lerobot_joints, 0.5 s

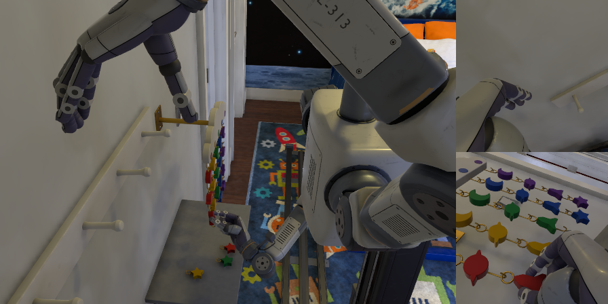R joints -13 17 -43 81 81 99 45, 363 -265 219, 92 -15 37, -15 -99 -4, 5, tips 15 33 124, 15 62 126, 7 45 63, -10 43 56, -22 42 51. L joints 0 136 43 73 125 -96 15, 413 368 921, 0 0 -100, -100 0 0, 96, tips 15 12 123, 21 -106 124, 4 -106 125, -13 -107 122, -28 -104 102. Torso joints 940. Base. Camera 310 763 1120, 1 -85 -53, -100 -1 0
{"right_j1.pos": -12.9, "right_j2.pos": 17.3, "right_j3.pos": -42.6, "right_j4.pos": 80.6, "right_j5.pos": 80.9, "right_j6.pos": 99.0, "right_j7.pos": 44.7, "right_grip.pos": 5, "right_thumb_x.pos": 15.0, "right_thumb_y.pos": 33.3, "right_thumb_z.pos": 124.3, "right_index_x.pos": 15.4, "right_index_y.pos": 61.9, "right_index_z.pos": 125.7, "right_middle_x.pos": 6.5, "right_middle_y.pos": 44.6, "right_middle_z.pos": 62.6, "right_ring_x.pos": -10.4, "right_ring_y.pos": 43.1, "right_ring_z.pos": 55.7, "right_little_x.pos": -22.0, "right_little_y.pos": 41.8, "right_little_z.pos": 50.9, "left_j1.pos": -0.5, "left_j2.pos": 136.1, "left_j3.pos": 42.7, "left_j4.pos": 72.7, "left_j5.pos": 124.8, "left_j6.pos": -95.7, "left_j7.pos": 15.3, "left_grip.pos": 100, "left_thumb_x.pos": 15.0, "left_thumb_y.pos": 12.0, "left_thumb_z.pos": 123.1, "left_index_x.pos": 21.1, "left_index_y.pos": -105.6, "left_index_z.pos": 124.2, "left_middle_x.pos": 4.0, "left_middle_y.pos": -106.2, "left_middle_z.pos": 125.3, "left_ring_x.pos": -12.6, "left_ring_y.pos": -106.9, "left_ring_z.pos": 121.5, "left_little_x.pos": -28.2, "left_little_y.pos": -104.4, "left_little_z.pos": 102.2, "t1.pos": 940.2, "forward.pos": 0.0, "left.pos": 0.0, "turn_left.pos": 0.0}

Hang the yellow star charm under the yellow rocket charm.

{"right_j1.pos": -19.0, "right_j2.pos": 17.3, "right_j3.pos": -41.9, "right_j4.pos": 85.3, "right_j5.pos": 81.5, "right_j6.pos": 96.7, "right_j7.pos": 39.8, "right_grip.pos": 33, "right_thumb_x.pos": 14.8, "right_thumb_y.pos": 14.4, "right_thumb_z.pos": 124.2, "right_index_x.pos": 15.7, "right_index_y.pos": 79.5, "right_index_z.pos": 125.6, "right_middle_x.pos": 6.5, "right_middle_y.pos": 43.6, "right_middle_z.pos": 72.0, "right_ring_x.pos": -10.4, "right_ring_y.pos": 41.9, "right_ring_z.pos": 61.1, "right_little_x.pos": -22.1, "right_little_y.pos": 40.7, "right_little_z.pos": 55.0, "left_j1.pos": -0.3, "left_j2.pos": 135.9, "left_j3.pos": 42.7, "left_j4.pos": 73.1, "left_j5.pos": 124.7, "left_j6.pos": -95.6, "left_j7.pos": 15.4, "left_grip.pos": 100, "left_thumb_x.pos": 15.0, "left_thumb_y.pos": 12.0, "left_thumb_z.pos": 123.1, "left_index_x.pos": 21.1, "left_index_y.pos": -105.6, "left_index_z.pos": 124.2, "left_middle_x.pos": 4.0, "left_middle_y.pos": -106.2, "left_middle_z.pos": 125.3, "left_ring_x.pos": -12.6, "left_ring_y.pos": -106.9, "left_ring_z.pos": 121.5, "left_little_x.pos": -28.2, "left_little_y.pos": -104.4, "left_little_z.pos": 102.2, "t1.pos": 941.3, "forward.pos": 0.0, "left.pos": 0.0, "turn_left.pos": 0.0}
